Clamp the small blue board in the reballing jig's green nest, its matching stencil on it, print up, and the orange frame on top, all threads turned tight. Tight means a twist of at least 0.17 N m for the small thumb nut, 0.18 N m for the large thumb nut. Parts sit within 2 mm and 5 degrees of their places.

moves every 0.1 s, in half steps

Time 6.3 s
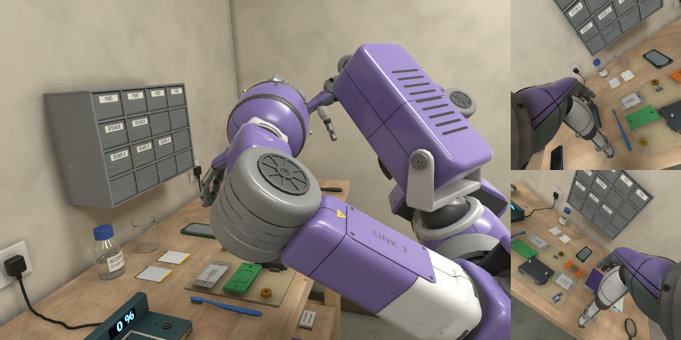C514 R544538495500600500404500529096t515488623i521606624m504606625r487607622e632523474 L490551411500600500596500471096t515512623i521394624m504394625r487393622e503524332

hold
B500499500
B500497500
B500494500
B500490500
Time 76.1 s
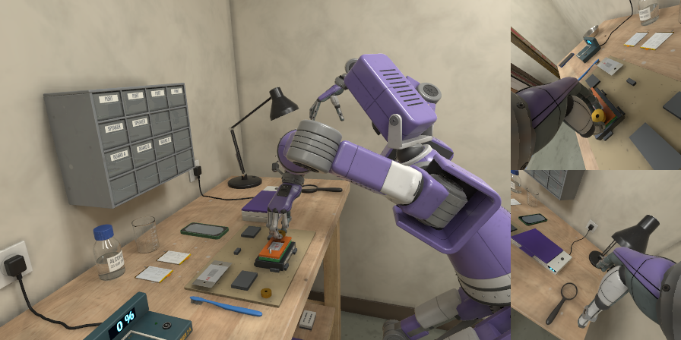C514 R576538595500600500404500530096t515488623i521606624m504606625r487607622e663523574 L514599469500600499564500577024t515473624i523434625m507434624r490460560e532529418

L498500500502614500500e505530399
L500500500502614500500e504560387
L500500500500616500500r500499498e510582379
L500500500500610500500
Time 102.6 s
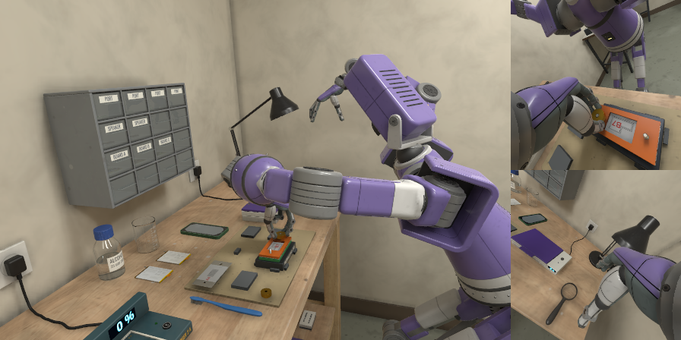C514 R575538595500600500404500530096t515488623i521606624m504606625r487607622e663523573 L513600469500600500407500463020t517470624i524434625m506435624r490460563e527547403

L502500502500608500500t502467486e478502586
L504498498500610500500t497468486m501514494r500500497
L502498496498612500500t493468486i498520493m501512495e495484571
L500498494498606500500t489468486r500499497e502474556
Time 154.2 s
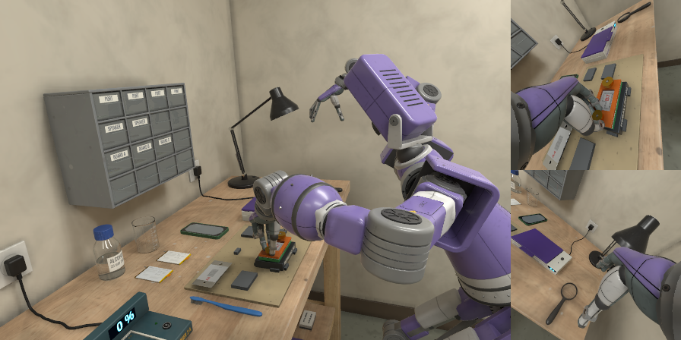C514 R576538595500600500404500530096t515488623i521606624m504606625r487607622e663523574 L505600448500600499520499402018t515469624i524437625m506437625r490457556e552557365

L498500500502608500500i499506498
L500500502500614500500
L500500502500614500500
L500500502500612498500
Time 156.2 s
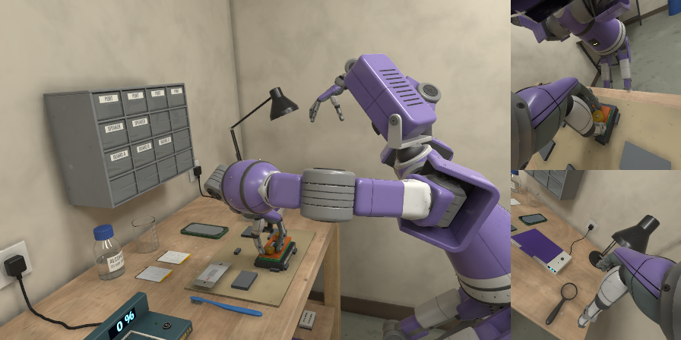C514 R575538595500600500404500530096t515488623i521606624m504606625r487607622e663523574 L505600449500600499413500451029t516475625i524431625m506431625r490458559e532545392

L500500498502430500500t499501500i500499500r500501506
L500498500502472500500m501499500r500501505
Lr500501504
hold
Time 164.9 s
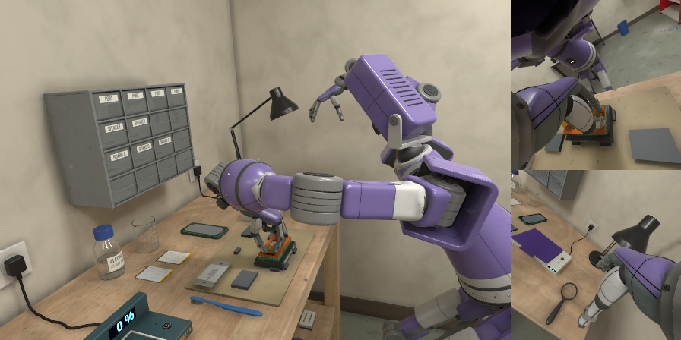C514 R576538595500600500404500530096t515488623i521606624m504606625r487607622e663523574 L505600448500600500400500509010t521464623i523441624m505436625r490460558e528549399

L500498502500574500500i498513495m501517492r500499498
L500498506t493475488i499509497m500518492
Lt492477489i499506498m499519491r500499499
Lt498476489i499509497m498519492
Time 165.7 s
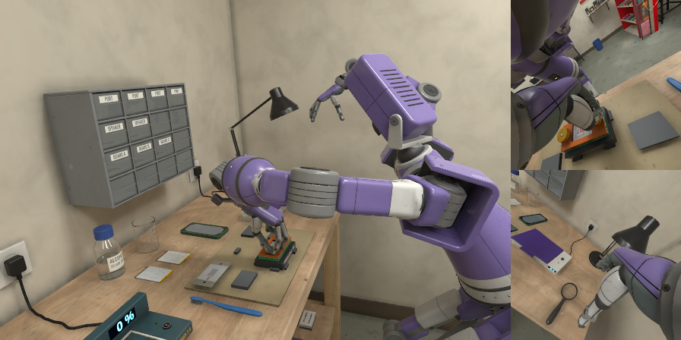C514 R576538594500600500404500530096t515488623i521606624m504606625r487607622e663523574 L505600447501600499404501527000t524451618i523440624m506437625r490459559e527547404

L499500510502462502500t491526507i501489501m501492500r500501506
L499500510502438502500t490529507m501492500r500501506
L497504510502414502500t487531506m500496500e517502453
L498506504500400500500t489521501m500499500e528500436
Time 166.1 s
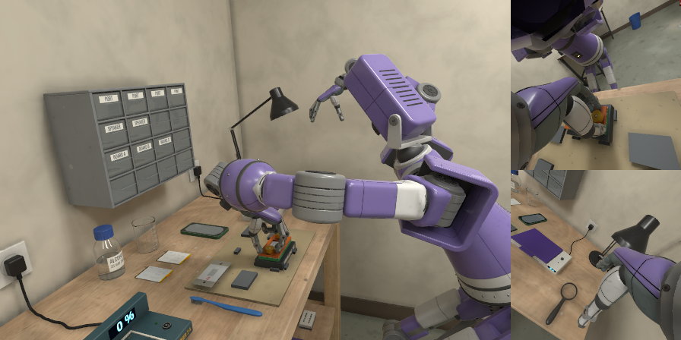C514 R575538595500600500405500530096t515488623i521606624m504606625r487607622e663523574 L505600449500600500402500478036t513481624i524431625m506429625r490460566e529548398

L500500500500398500500t498502500m500501500
L502500498502398500500t502494500
L500498500502400500500t504491500
L500498500502430500500
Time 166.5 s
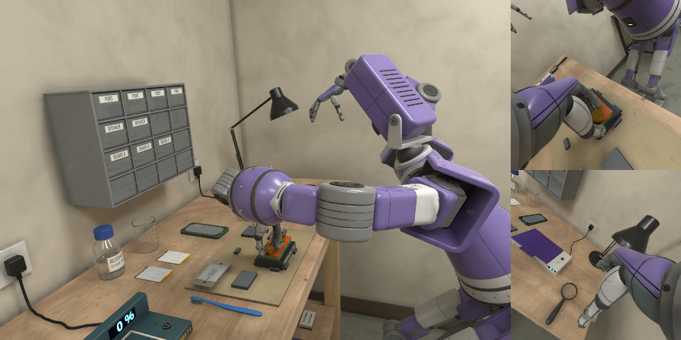C514 R575538595500600500404500530096t515488623i521606624m504606625r487607622e663523574 L505600449500600499434499424033t514479624i524431625m507430625r490460566e537549382

hold
L500500500502494500500
hold
L500500500
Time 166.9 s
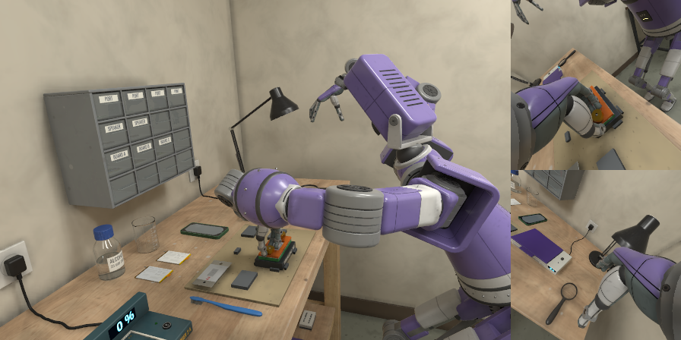C514 R575538595500600500404500530096t515488623i521606624m504606625r487607622e663523574 L505600449500600500445500416031t515476624i524431625m507430625r490460566e539550379

Lt500499500i500501500m500501500
Lt500494500i500507500m500507500
Lt500489500i500511500m500511500
Lt500495499i500502499m500502499
Lt501486495i499505497m499505496r500500497
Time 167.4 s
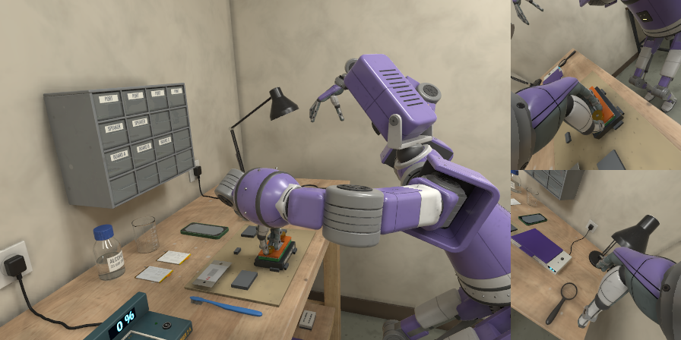C514 R576538595500600500404500530096t515488623i521606624m504606625r487607622e663523574 L505600449500600500445500416019t515470625i524436626m507435626r490460566e539550379

Lt503475489i498511495m499511494
L500500498500502500500t504471487i497515495m499515494r500500497
L500498500500536500500t503474489i497516495r500500497
L500498500500580500500t502478492m500514495r500500497
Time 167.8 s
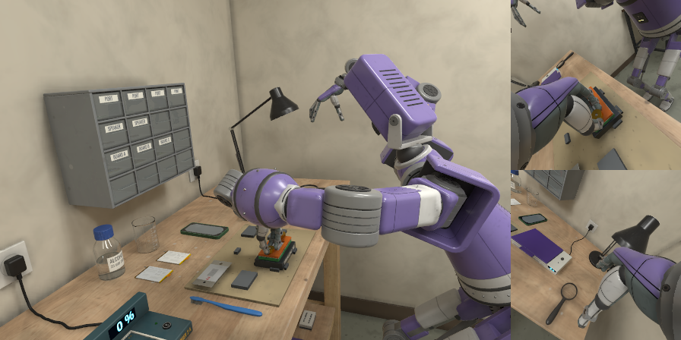C514 R576538595500600500404500530096t515488623i521606624m504606625r487607622e663523574 L505600449500600500437500422016t516466623i523435625m505435624r490460562e538550381

L500500500500604500500t501480492i498515496r500500497e451496580
L500500500500610500500t498481492i499512496m501512495r500500497
L500500500498610500500t496477490i499514495m500513494
L500500498498608500500t495474488i498514495m500514494r500499497e475486572
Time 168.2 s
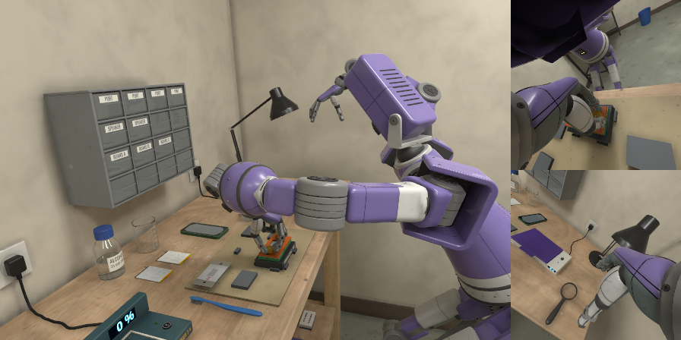C514 R575538595500600500404500530096t515488623i521606624m504606625r487607622e663523574 L505600448500600500401500489013t521465623i524439624m506436624r490460559e529550397

L498500502500574500500t495473488m500516493
L500498506500530500500t494474488i498508498m500519492
Lr499499499
hold
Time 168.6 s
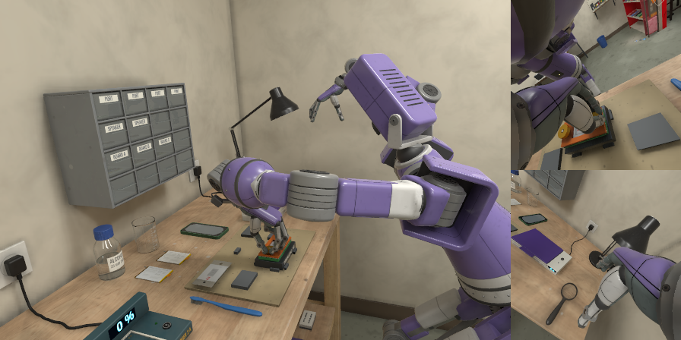C514 R575538594500600500404500530096t515488623i521606624m504606625r487607622e663523574 L505600447501600500403501523006t521461622i522445623m507436625r490458556e527549403

L503498508500498502500t494479490i499505498m499517492
L503498510500492502500t497492497i500501500m499507498
L503498510502484502500t500501500i500498500m499500500r501501500
L501498510502478502500t500501500i500498500m499499500
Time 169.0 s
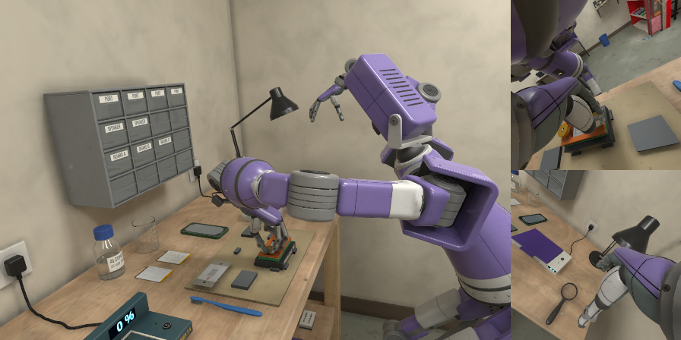C514 R575538594500600500404500530096t515488623i521606624m504606625r487607622e663523574 L505600448501600500402501519008t522463622i522445623m507435625r490458556e527549402

L501500508500476500500t500501500i500498500m500499499
L501500508500478500500t499502500i500497500m500499499e505494492
L500500506502478502500t499505500i500496500m500496500r500500501
L500498504502480502500t495512501i500490501m500492500r500501505
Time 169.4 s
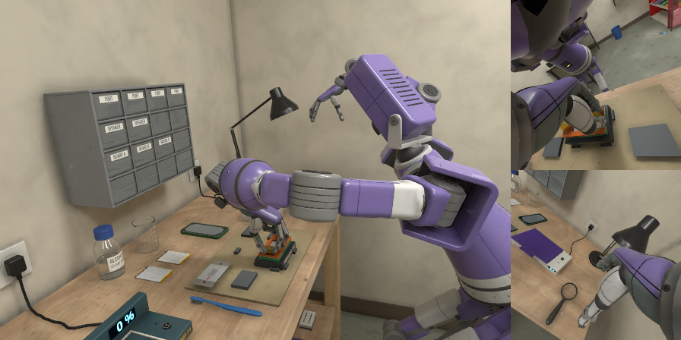C514 R576538595500600500404500530096t515488623i521606624m504606625r487607622e663523574 L505600448500600500400500504015t522466623i523439624m506432625r490459556e528548400

L500500504500482500500t493514501i500488501m500495500r500500507
L500500502500486500500t494509501i500488501m500499500r500500507
L500500500500488500500t497503501i501496501r500500505
Li501501501
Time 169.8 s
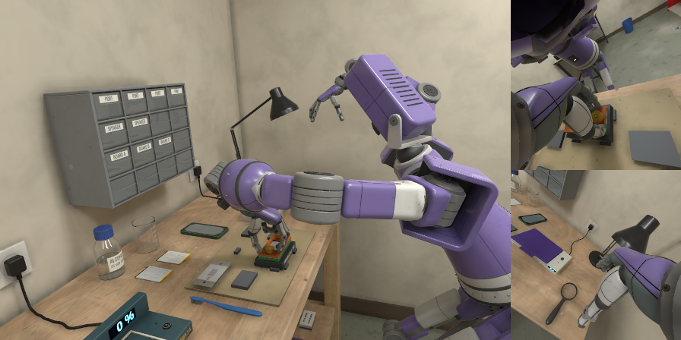C514 R575538595500600500404500530096t515488623i521606624m504606625r487607622e663523574 L505600449500600500400500494036t516478624i523427625m506427625r490459563e528549399

hold
Lr500500501
hold
L500502500500498500500t500499500i500501500m500501500
L500502500500494500500t500497500i499502500
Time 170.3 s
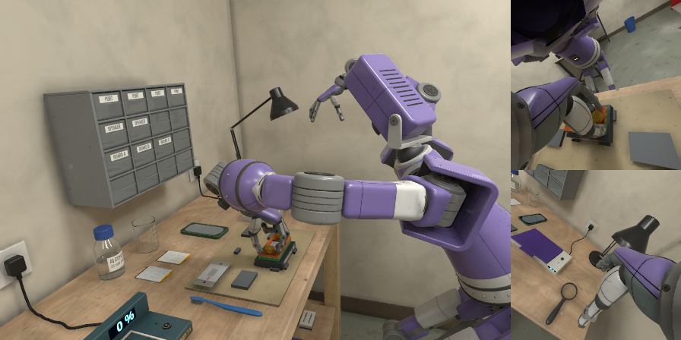C514 R575538595500600500404500530096t515488623i521606624m504606625r487607622e663523574 L505600449500600500400500491034t515477624i524429626m506428625r490459566e529549398

L500500500500488500500t500499500i500501500
L500498500500478500500m500501500
L500500500500464500500
L500500500500438502500e523500452
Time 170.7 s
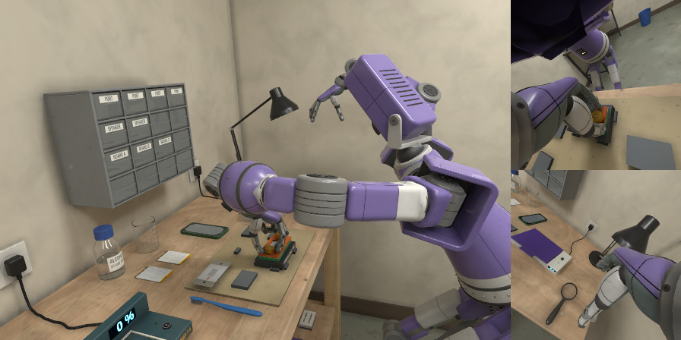C514 R575538595500600500404500530096t515488623i521606624m504606625r487607622e663523574 L505600449500600500402500479031t515476624i524430626m506429625r490459566e530549395

L500500498500412502500
L500500498502398500500e547500421
L500500500502396500500
L500498504502428500500e536514445
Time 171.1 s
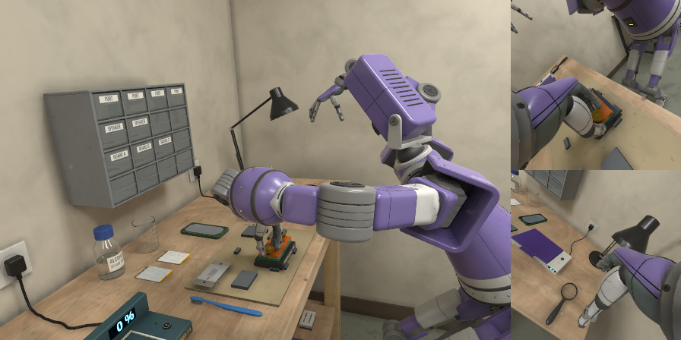C514 R575538595500600500404500530096t515488623i521606624m504606625r487607622e663523574 L505600449500600499442499418031t515476624i524430626m506430625r490459566e539549380

L498498506502472500500
hold
L498500502500500500500
L500500500t500499500i500503500m500501500
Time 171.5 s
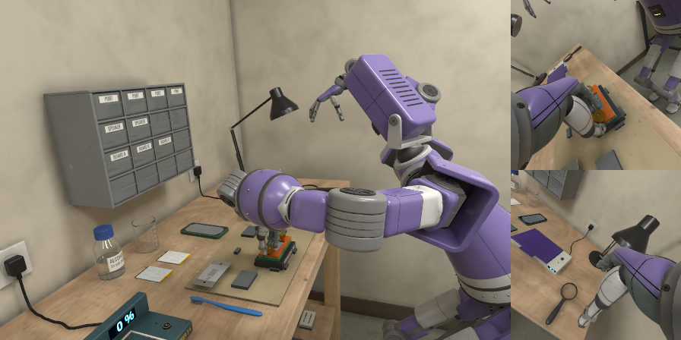C514 R575538595500600500404500530096t515488623i521606624m504606625r487607622e663523574 L504600449500600500453500412031t515476624i524430626m506430625r490459566e540551377

Lt500493500i500508500m500507500
Lt500488500i500509500m500511500
Lm500510500
Lt500501500i499501499m500505500
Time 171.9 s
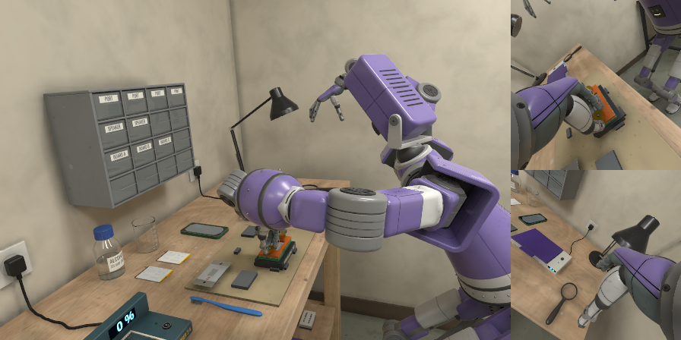C514 R576538595500600500404500530096t515488623i521606624m504606625r487607622e663523574 L504600450500600500453500412018t515470625i525436626m507438626r490459566e540551377

Lt500490497i498508498m500504498r500500499
Lt502476491i497515495m499510495r500500497
Lt503469487i497519494m499513493
L500500498500502500500r500500497
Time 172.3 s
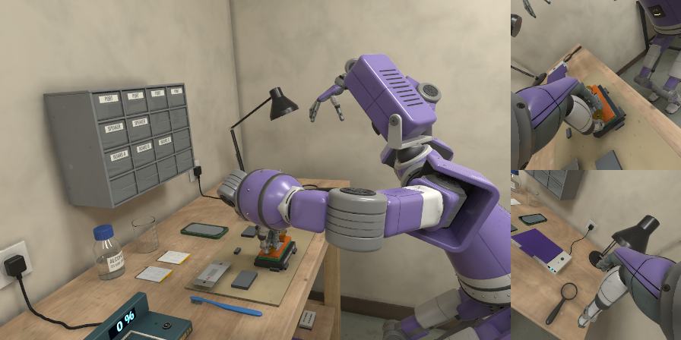C514 R576538595500600500404500530096t515488623i521606624m504606625r487607622e663523574 L505600449500600500453500412016t515468624i524436626m506439625r490459563e540551377

L500500500500536500500t503469487i497520493m499514493r500500497
L500500500500580500500
L500500500500604500500t503469486i497521492r500500497e449496580
L502500498500612500500t503471488m501511495
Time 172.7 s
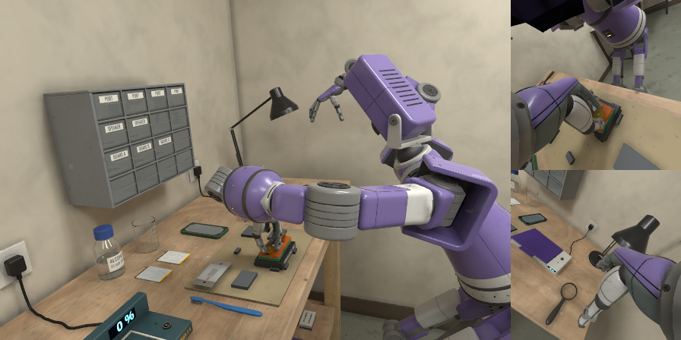C514 R575538595500600500404500530096t515488623i521606624m504606625r487607622e663523574 L504600450500600501412500452013t519467624i526435627m504442624r490459560e533551388

L502500498498612500500t501470486i496523491m501510495r500499497e462496583
L502500496498610500500t497472487
L501498492498576500500t494473489i495522492m501506497r500499498e487492543
Lt491475489m501505497
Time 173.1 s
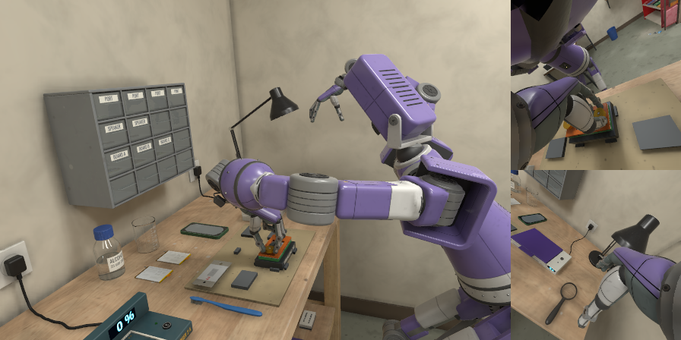C514 R575538595500600500404500530096t515488623i521606624m504606625r487607622e663523574 L504600451500600501401500513012t521466624i528434627m505445623r490458557e527550402

L499498490498508500500t490476490i493521493m501504498r499499499
L499498490t497479491i494520493m501502498
Lt503485495i496516495m500501499
L497498488498496500500t505496499i500507498m500500499
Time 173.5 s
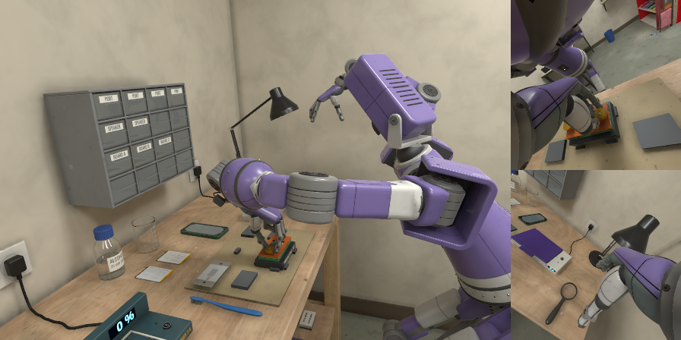C514 R576538595500600500404500530096t515488623i521606624m504606625r487607622e663523574 L505600451501600501401501514008t509462622i525434627m505446623r489457556e527550403

L497498488498488500500t504503501i501500500m500499500r501501500
L499498490498476502500t504503501i501499500m500498500
L499498490498464502500t504504501i500498500m500498501
L499500490500440500500t503503500i500498499m500497500e517498457
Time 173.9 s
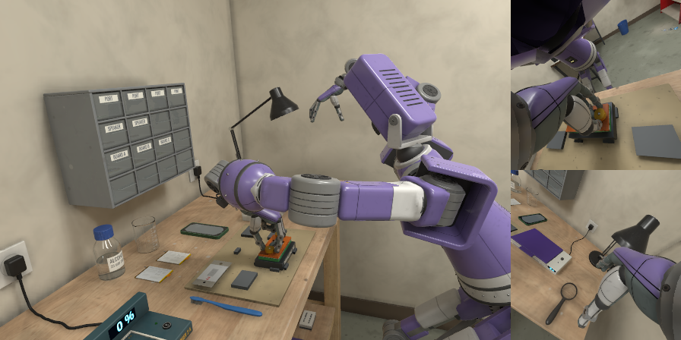C514 R575538595500600500404500530096t515488623i521606624m504606625r487607622e663523574 L504600451500600500400500499014t511467623i527432627m505443623r490458556e527550400

L501500490500414500500t502504500i500496499m500494500r500500501
L503498492500402500500t502509500i499496499m501488500r500501505
L504500494500398500500t503510501i498498500m501487501r500501505e543504419
L502500496500398500500t502506501i498501500m502489502r500501506
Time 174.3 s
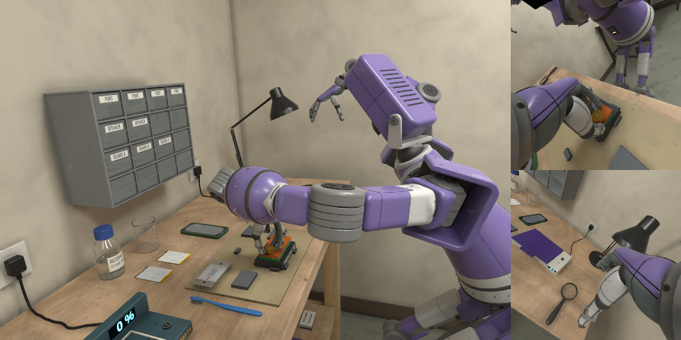C514 R575538595500600500404500530096t515488623i521606624m504606625r487607622e663523574 L505600449500600499428499430033t515477624i525428626m506430624r490459561e534551386

L502498498502400500500t501501501m501497501r500500505
L502498500502432500500m500502501
Lt500499500m500503500r500500502e520498477
L500500502502494500500i499501500
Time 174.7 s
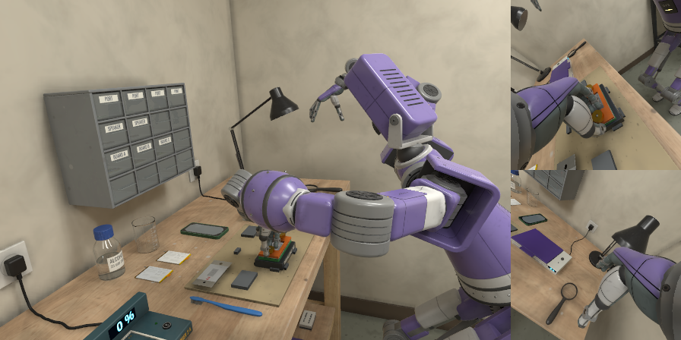C514 R576538595500600500404500530096t515488623i521606624m504606625r487607622e663523574 L505600449500600500460500408032t515476624i524430626m506430625r490460565e542552375

hold
hold
hold
L500500502t500499500i500503499m500502500r500500501
Lt500493500i500507500m500507500
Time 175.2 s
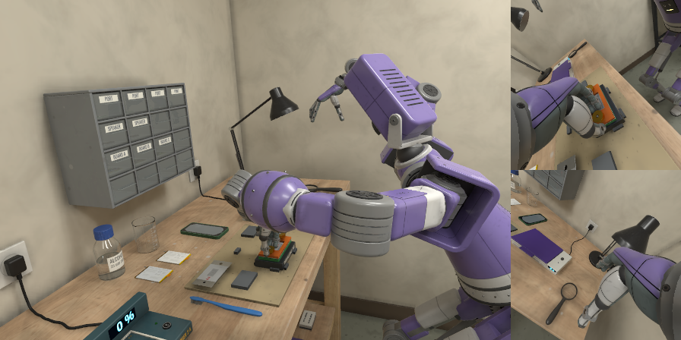C514 R575538595500600500404500530096t515488623i521606624m504606625r487607622e663523574 L505600449500600500461500408029t515476624i523432625m506431625r490460566e542552375

Lt500489500i500506500m500511500
Li500505500m500505500
Lt500502500i500506500m500505500
Lt500489496i499506498m500505497r500500499
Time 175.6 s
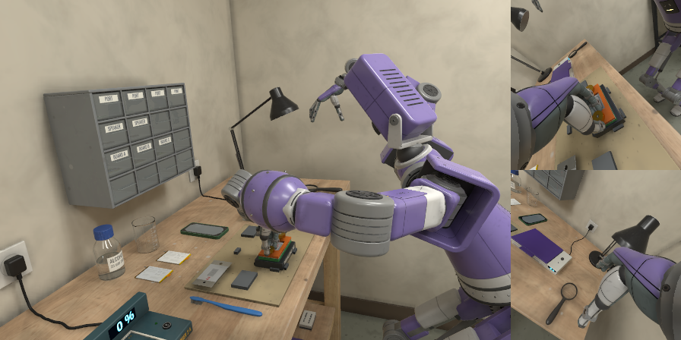C514 R575538595500600500404500530096t515488623i521606624m504606625r487607622e663523574 L505600449500600500461500408020t515473625i524438626m507438626r490460566e542552375

Lt502475491i498512496m499511495r500500497
Lt504463484i497517493m499516492
L498500500500502500500t504464484r500500497
L500500502500536500500t503468486m499514493r500500497
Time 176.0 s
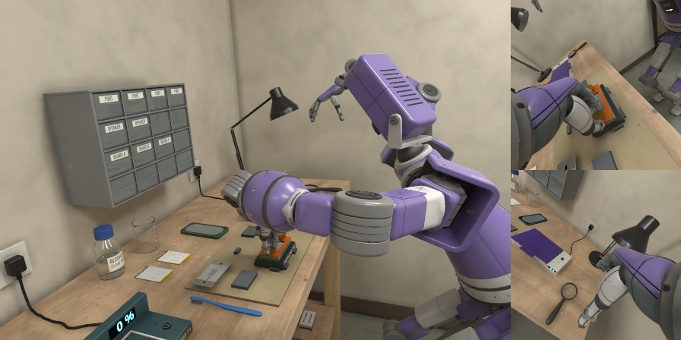C514 R576538595500600500404500530096t515488623i521606624m504606625r487607622e663523574 L505600449500600500457500410016t517469624i523438626m507439625r490460563e542552375

L500500502498580500500t503465484i497519492m499516492e454494561
L500500502498604500500t501465484r500500497
L502500500500612498500m500514493r500500497e448496588
L502498498500610500500t497466485
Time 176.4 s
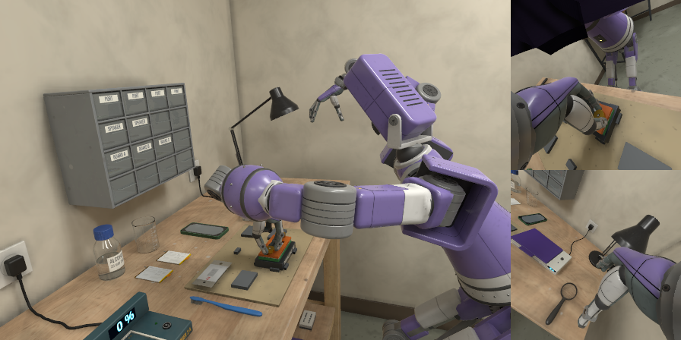C514 R575538595500600500404500530096t515488623i521606624m504606625r487607622e663523574 L505600450500600500412500453014t523468624i523437626m506442624r490460560e532551390

L502498498498610500500t494467485i498521492m499512494r500499497e465492581
L502498496498576500500t489468485m499510495
L500498494500530500500t484471486m500508496
Lt481475488i495521492m501506497r499499499
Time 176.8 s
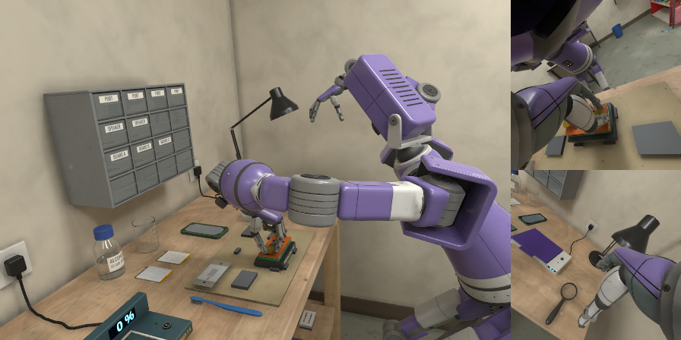C514 R575538595500600500404500530096t515488623i521606624m504606625r487607622e663523574 L505600450501600501400501505008t530464622i526436626m504446623r490459557e527551401

Lt480477489i495520492m501505497
Lt487481493i496517494m501504498
L502496494498496500500t494492498i499507498m501502499
L502496494498490500500t500500499i501500500m500499500r501501500
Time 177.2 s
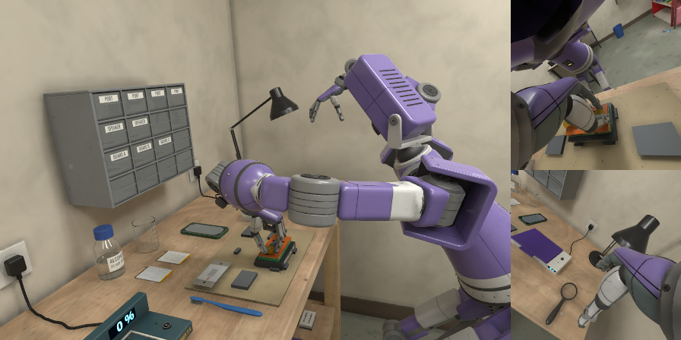C514 R575538595500600500404500530096t515488623i521606624m504606625r487607622e663523574 L505600450501600500400501504009t530465623i525436626m504446623r489458556e527551401

L500498494498478502500t500501500i501499500
L500498494500464502500t499501500i501498500m500498500
L502498494500438500500t499501500i500498500m500497500e519498455
L502500494500416500500t498503500i500496500m500494500r500500501
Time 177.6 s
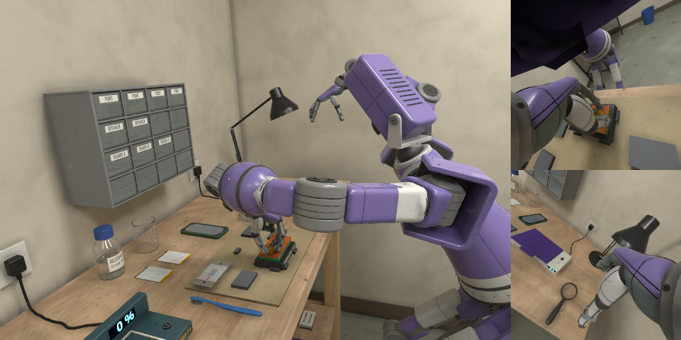C514 R575538595500600500404500530096t515488623i521606624m504606625r487607622e663523574 L505600450500600500403500477014t531467623i526434626m504443624r490459556e529551396

L502500494500402500500t492509501i499495499m501488501r500501505e541502421
L502500496500398500500t488509501i498497499m501486501r500501505
L502498498500398500500t489506501m502490501r500501506e555500420
L502498500502402500500t493502501i499500500m501497501r500500505
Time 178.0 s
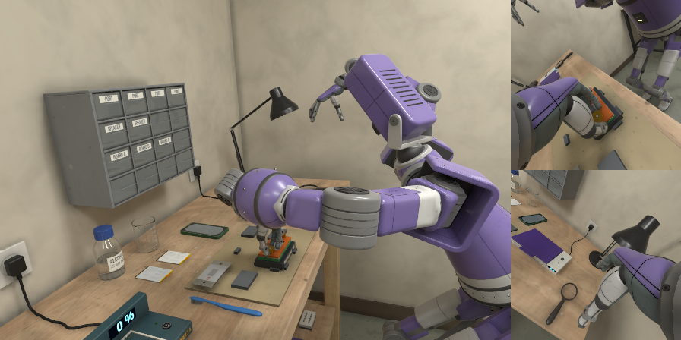C514 R575538595500600500404500530096t515488623i521606624m504606625r487607622e663523574 L505600449500600499450499414032t518476624i524430625m506428625r490460562e538551380

L502498502502434500500t496500500m501502500
L500498502502472500500t498500500r500500503
Lm500501500
Lt499500500
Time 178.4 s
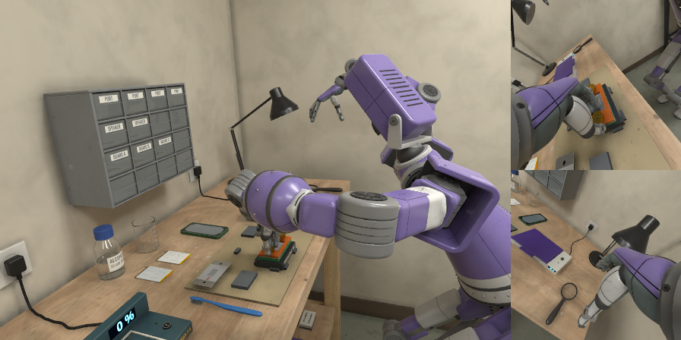C514 R575538595500600500404500530096t515488623i521606624m504606625r487607622e663523574 L505600449500600500468500405031t516476624i524430625m506430625r490460566e543552374

hold
L498500500
L494500500i500501500m500501500
L494500500t500494500i500507500m500507500
Lt500489500i500512500m500511500
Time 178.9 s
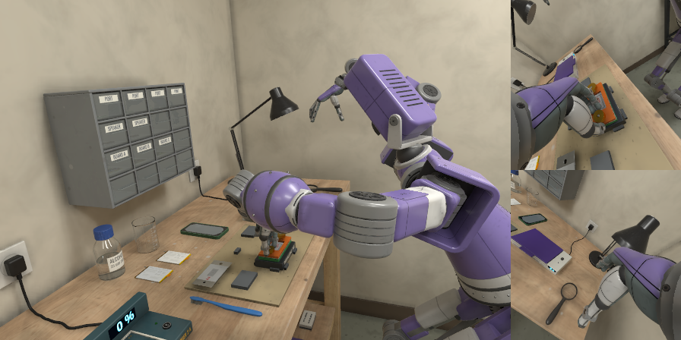C514 R575538595500600500404500530096t515488623i521606624m504606625r487607622e663523574 L504600449500600500468500405024t515473624i524434625m506434625r490460566e543552374

Lt500492500i500508500m500507500
Lt500494499i499502499m500502499r500500499
Lt502481493i498508496m500505496r500500497
Lt504468486i497515494m500511494
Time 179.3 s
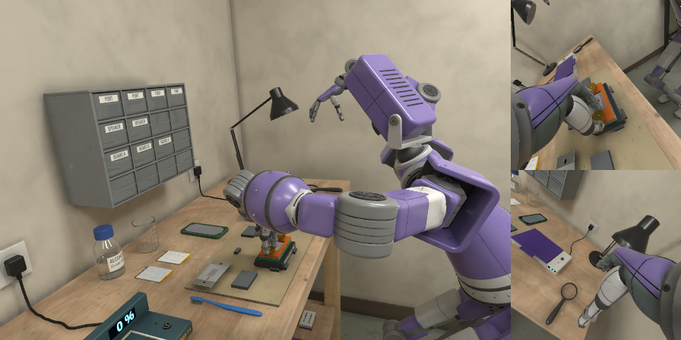C514 R575538595500600500404500530096t515488623i521606624m504606625r487607622e663523574 L504600449500600500468500405017t515469624i524436625m506439624r490460564e543552374

Lt504468485i497516494m500512494r500500497
L500500502500502500500t505467485i497519493m499514494r500500497
L500498502500536500500i497520493
L500498502500578500500r500500497e456492557
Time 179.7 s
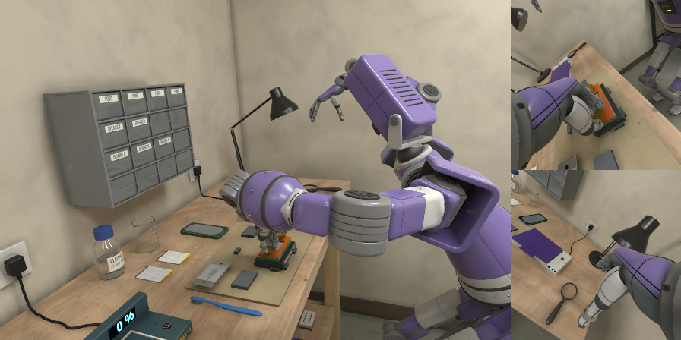C514 R576538595500600500404500530096t515488623i521606624m504606625r487607622e663523574 L504600449500600500452500412014t514467623i524436625m505441623r491460561e541552376

L502500502500604500500t506472488i497518493m500510495r500500497
L502500500500610500500t504469486i496521492m500510496e446496586
L504498498500614500500i496523491m501508496r500499498
L504498498498610500500t497470486e463494581
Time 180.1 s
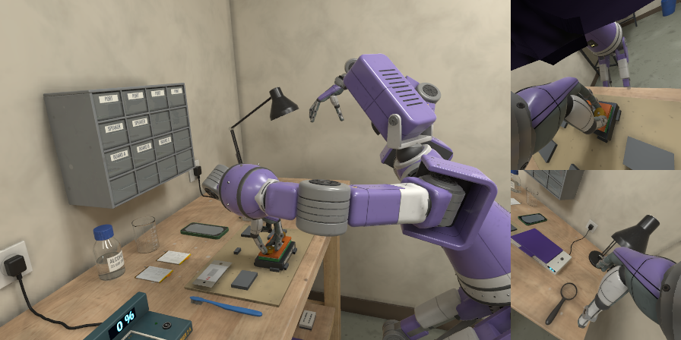C514 R575538595500600500405500530096t515488623i521606624m504606625r487607622e663523574 L504600450500600501407500464011t524465623i523433626m505446623r491460558e530551393

L504498496498574500500t492471486i498526490m501504497r499499498
L503498492498532500500i498526490m500500499r499499499
Lt493470486m500498501
Lt492471486m501497501r500498499
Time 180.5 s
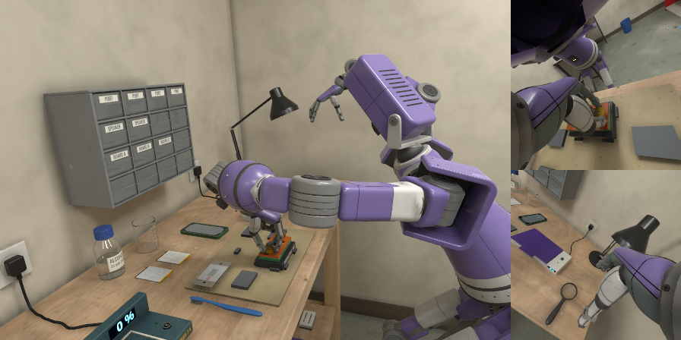C514 R575538595500600500404500530096t515488623i521606624m504606625r487607622e663523574 L504600451500600501400500496009t522465623i525433626m505449621r490458557e528551400

Lt494476489i496522492m500497501r500499499
L503498490498496500500t496490497i499510498m500499501
L503498490498488500500t500501500i501500500m500499500r500501501
L503498492498482500500t500501500i501499500
